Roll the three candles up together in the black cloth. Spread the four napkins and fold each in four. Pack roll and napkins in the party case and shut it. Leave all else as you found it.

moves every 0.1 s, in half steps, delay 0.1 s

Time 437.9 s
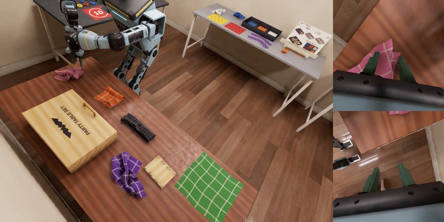C550 R363723583502597476424486436044e328660666 L376739540500600500598500482043e451669528

L496506502500506500500
hold
hold
hold
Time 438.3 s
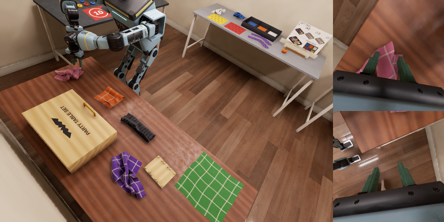C550 R363723584502597476424486436044e328660666 L376741540500600500598500479043e450670528

L500502500
L500506500
L499510502
L499514502
L499518502
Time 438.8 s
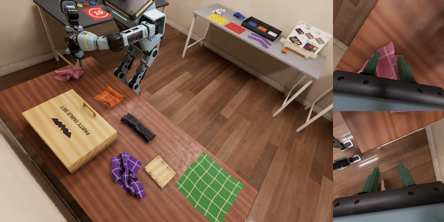C550 R363723584502597476424486436044e328660666 L375742540500600500598500479043e450671529

L499520502
L499522502e498504503
L500520500
L497516501
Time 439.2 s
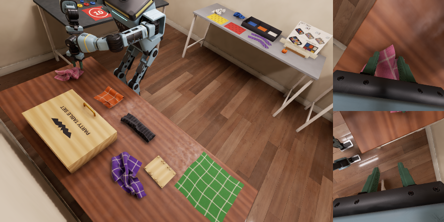C550 R363723584502597476424486436044e328660666 L375747541500600500598500479043e449672530

L497514501
L499512502
L500508500
hold
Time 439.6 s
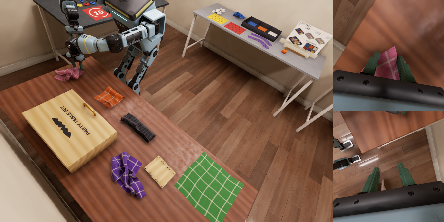C550 R363723584502597476424486436044e328661666 L375749541500600500598500479043e449674530

hold
hold
L502500501499500502497
hold
L500500500500500500497
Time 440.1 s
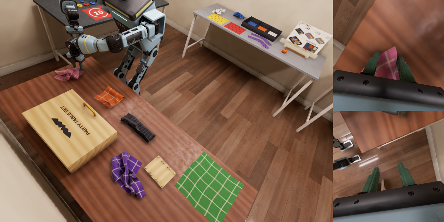C550 R363723584502597476424486436044e328661666 L375750541500600500598500479040e449674530

hold
L500500500500500500497
L500500500
L500500500500500500497
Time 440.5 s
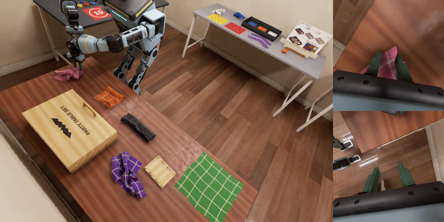C550 R363723584502597476424486436044e328661666 L375750541500600500598500479034e449674530

hold
L500500500500500500497
hold
L500500500500500500497
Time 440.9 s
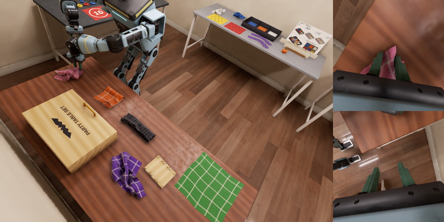C550 R363723584502597476424486436044e328661666 L375750541500600500598500479028e449674530

hold
L500500500500500500497
hold
L500500500500500500497
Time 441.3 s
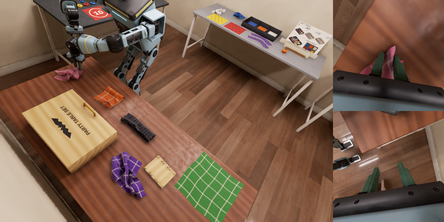C550 R363723584502597476424486436044e328661666 L375750541500600500598500479022e449674530

hold
L500500500500500500497
hold
L500500500500500500497
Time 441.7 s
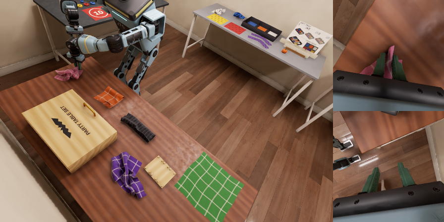C550 R363723584502597476424486436044e328661666 L375750541500600500598500479016e449674530

hold
L500500500500500500497
hold
L500500500500500500497
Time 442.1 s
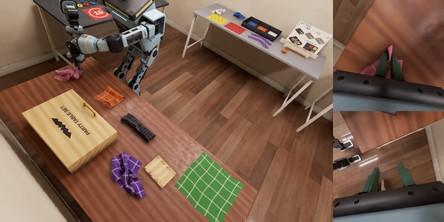C550 R363723584502597476424486436044e328661666 L375750541500600500598500479010e449674530

hold
L500500500500500500497
hold
hold
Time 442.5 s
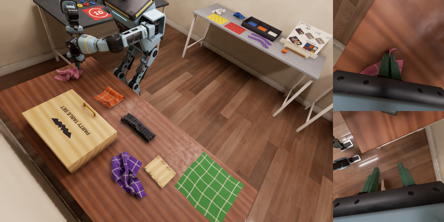C550 R363723584502597476424486436044e328661666 L375750541500600500598500479002e449674530

hold
hold
L500500500500500500506
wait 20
L500500500500500500490
hold
hold
hold
hold
L499496497500498500500
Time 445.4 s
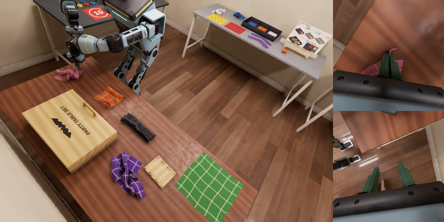C550 R363723584502597476424486436044e328661666 L375750541500600500598500479002e449674530

R501500498 L499488497
R502500497 L499478494500496500500
R505500496 L497470493500492500500
R505500496 L495462489501490498500
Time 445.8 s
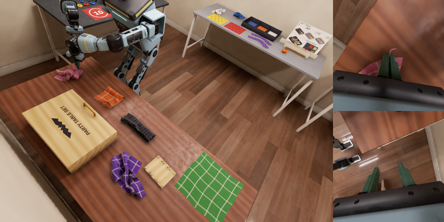C550 R363723583502597476424486436044e328661666 L375746540500600500598500481002e449673530

R505500496498500499500 L496456488501490498500
R504502493 L495454487500488500500
R507502490501500498500 L493456481499484502500
R509504487 L490460476498482503500
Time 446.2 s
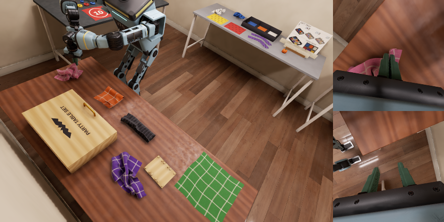C550 R365723582503597476424486436044e329661664 L373736537500600500600500492002e449668529

R510506485503502499500 L490462472498480503500e501474498
R510508482 L487464469498478503500
R511508481503500502500 L486466467497476505500
R511508481 L486468467496474507500
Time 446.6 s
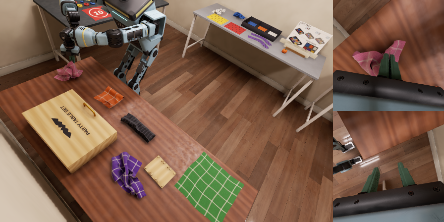C550 R367725578502597478424487437044e329661658 L371728530497600497600503508002e449663529

R512508479503500499500 L486468464494474505500
R513508477503502499500 L486470464497474505500
R513510477504502501500 L485470465496474507500
R514512473504504501500e510498461 L485476465496474507500
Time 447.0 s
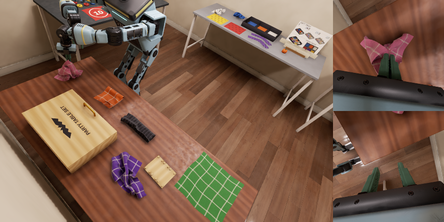C550 R370727573502598480423489437044e331662651 L368721522493600493596508527002e448660530

R517512468506508499500e513498453 L486480464494472508500
R520512463506510499500 L486484464496472509500
R520514463507512500500 L486486464496472509500
R521514461506512499500 L484484463495472511500
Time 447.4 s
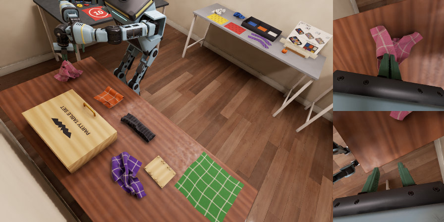C550 R374729567502599484420492441044e333662643 L365718516490599489589514544002e448659531

R521514461506512499500 L484488463495472511500
R518514466506512499500 L485490468496474509500
R516510472506510499500 L489492473497478508500
R511508481503506499500 L492494483498486506500
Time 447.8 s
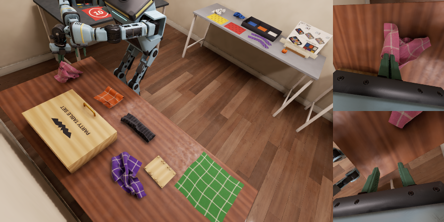C550 R378732559501599489414495449044e337665632 L362715508485597483577522560002e446659532

R507504486502504501500 L495496489499492504500
L497498493499496502500
R501500498500500500500
hold
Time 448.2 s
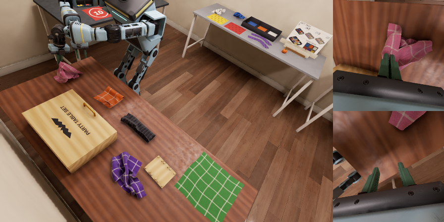C550 R379733557501600490413496451044e340665628 L361715506484597482573524564002e445659533

hold
hold
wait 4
R500500500500500500492
R502500497499502502500
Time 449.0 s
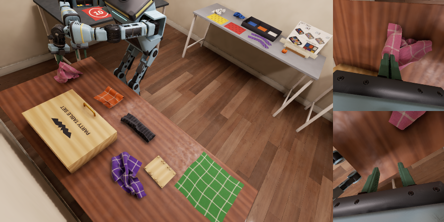C550 R379733557501599490413496450044e340665628 L361715506484597481573524564002e445659533

R506500492498506503500
R508500484497512505500
R512500479496516507500e515492478
R516500472493520507500e520490470
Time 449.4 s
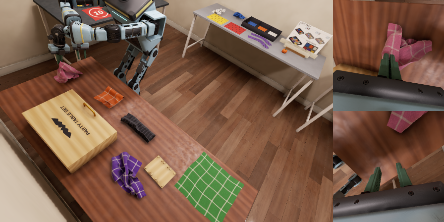C550 R381733554498599488410493456036e341665626 L361715506484597481573524564002e445659533

R520500467492524509500
R520502467492526512500
R518500466492526512500
R518500466490526510500
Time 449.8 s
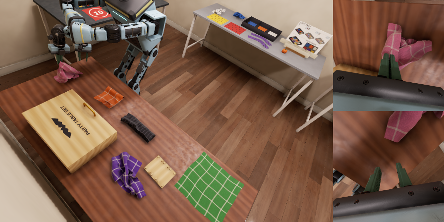C550 R385733548488598484405484474036e346664619 L361715506484597481573524564002e445659533

R518500466492526512500
R515502467493526514500
R510506468493524514500
R502510468494524515500
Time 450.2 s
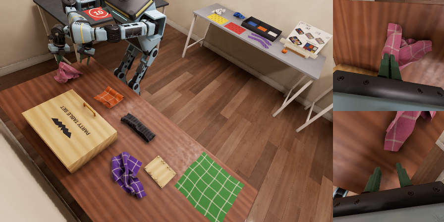C550 R389734540474595482404473496036e355665609 L361715506484597481573524564002e445659533

R496510466496524517500
R495512465495522518500
R492514466497522519500e551504464 L500500500
R491514467497522519500
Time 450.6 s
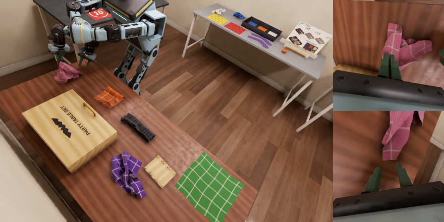C550 R388737532459590485409461514036e366667601 L361715506484597481573524564002e445659533

R491512467497522519500
R493514471496520517500
R491518477497516515500
R491518482497512512500
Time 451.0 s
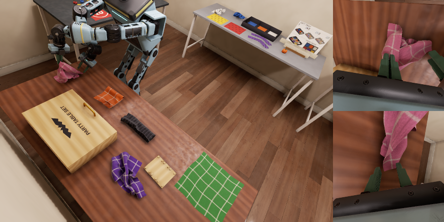C550 R386740526446584491418450528036e378670595 L361715506484597481573524564002e445659533

R491518489499508509500
R492512494499504504500
R494510498
hold
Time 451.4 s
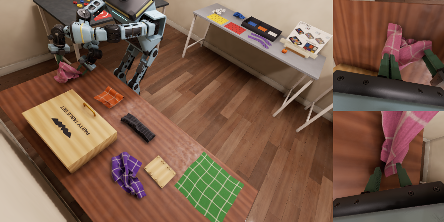C550 R384743525443582493421447532036e381673593 L361715506484597481573524564002e445659533

hold
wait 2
R500502500
hold
R500504500
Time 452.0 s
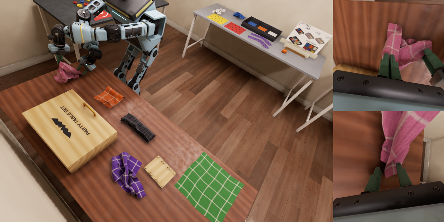C550 R384744525443582492421447532036e381673593 L361715506484597481573524564002e445659533

R500506500
R500510500500502500500
R500510500
R500510500
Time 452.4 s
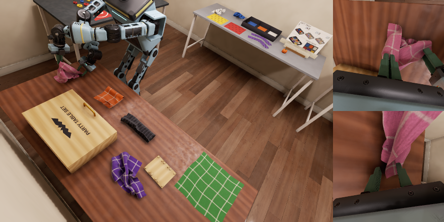C550 R384745525443582493421447532036e382674593 L361715506484597481573524564002e445659533

R500500500
hold
hold
hold
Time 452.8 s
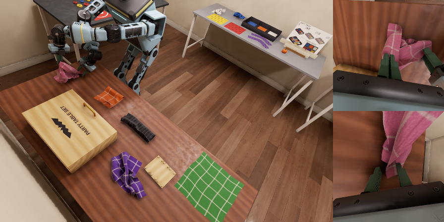C550 R384745525443582493421447532036e382675593 L361715506484597481573524564002e445659533

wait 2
R497500501
hold
R494500501
R493500500
R488500499
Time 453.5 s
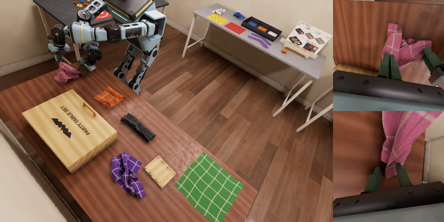C550 R384745525443582493421447532036e381675593 L361715506484597481573524564002e445659533

R487500501
R487498501
R487498501
R487500501
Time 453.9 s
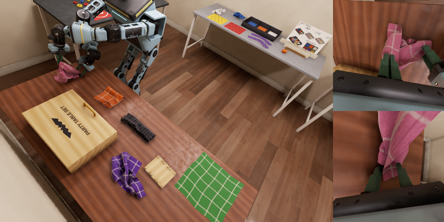C550 R381745525443582493421447532036e380675594 L361715506484597481573524564002e445659533

R487500501
R487500501
R487498501
R490498500
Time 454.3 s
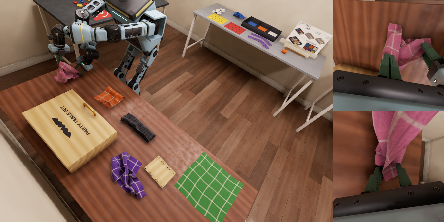C550 R378745525443582493421447532036e378674595 L361715506484597481573524564002e445659533

R493500500
R494500501501500503500
hold
hold
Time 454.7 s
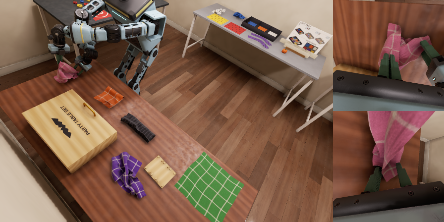C550 R376745525442581493422447532036e377674595 L361715506484597481573524564002e445659533

R500500500
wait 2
R501502498500500500497
R501502498500500500497
R503502499500500500497
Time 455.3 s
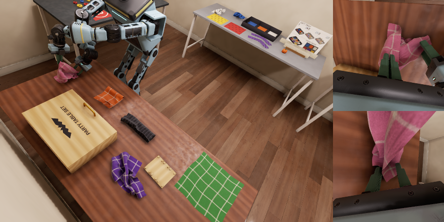C550 R376745525442581493422446532033e378675595 L361715506484597481573524564002e445659533

R503502499
R503502499500500500497
hold
R503502499500500500497
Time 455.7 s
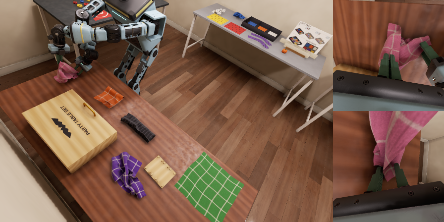C550 R377746525442581493422446532028e378675595 L361715506484597481573524564002e445659533

hold
R503502499500500500497
R501502498
R504502498500500500497
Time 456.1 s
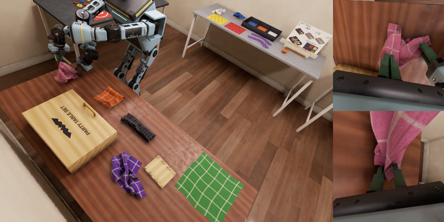C550 R377746525442581493422446532022e379675595 L361715506484597481573524564002e445659533

hold
R503502499500500500497
R503502499
R503502499500500500497
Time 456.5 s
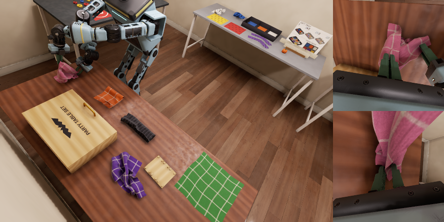C550 R378746524442581493422446532016e379675594 L361715506484597481573524564002e445659533

R501502498
R503502499500500500497
R504502498
R501500498500500500497
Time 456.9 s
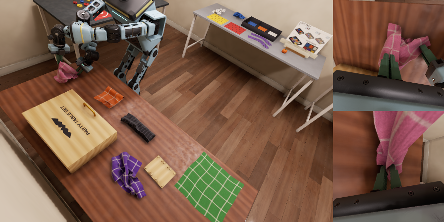C550 R379747524442581493422446532010e380676594 L361715506484597481573524564002e445659533

hold
R500500500500500500497
R500500500
hold
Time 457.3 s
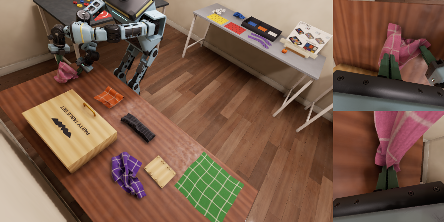C550 R379747524442581493422446532002e380676594 L361715506484597481573524564002e445659533

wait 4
R502494501499500497500 L500498500500498500500
R504486505499500494500 L500494500500496500500
R506476509500502493500 L500488500502494501500
R509470511498504492500 L500484500502492501500
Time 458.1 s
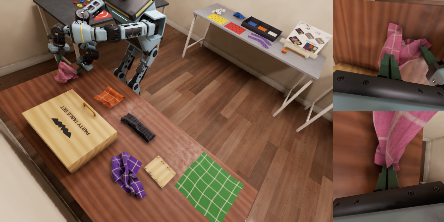C550 R379744525444583493420449533002e378674595 L361713506484597481571524566002e445658534

R514460512498504489500 L500480500502488501500
R516454516499504487500e471464511 L500478500502486504500
R515450517498504484500e471462511 L502476501502488504500
R516450516498504484500 L503476499503488502500
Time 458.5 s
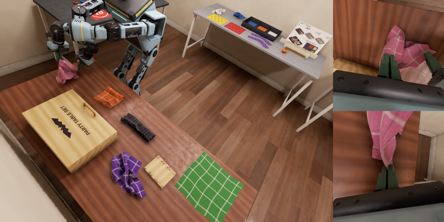C550 R382734528452587493417457536002e371667597 L361709506484597481564525573002e445656533

R514450515497504486500 L500474500503486502500
R515454517499504487500 L500478500502486501500
R514452515499506487500 L502474501502486501500
R516452516498506489500 L502472501502486504500
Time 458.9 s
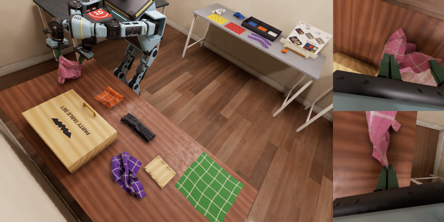C550 R386723532461592493414466539002e366662600 L361703506485597481556524579002e445653534

R516450516498506489500 L503470499502484504500
R515450517498506489500 L504468501503484502500
R513450516498506489500e483474515 L505468503503484502500
R515452517497504491500e488470511 L503468502502482504500
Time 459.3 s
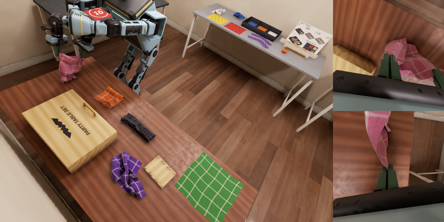C550 R389712535468594493414474543002e362657603 L362696506484597482546524586002e446650534

R516452516497506491500 L504468501502482504500
R516450516498506489500 L504468501503484502500
R516452516498506489500 L504470501503484502500
R513450516497506491500 L503468502502484504500
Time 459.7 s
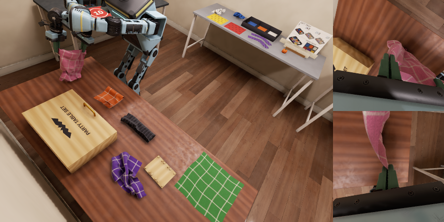C550 R392702539475596492414482547002e360652606 L363690506485597481533523591002e446646535

R516450516497506491500 L505468503502484504500
R516450516497506491500 L506468502503482502500
R514450515497506491500 L506468502503482502500
R513450513497506491500 L505468503503482502500
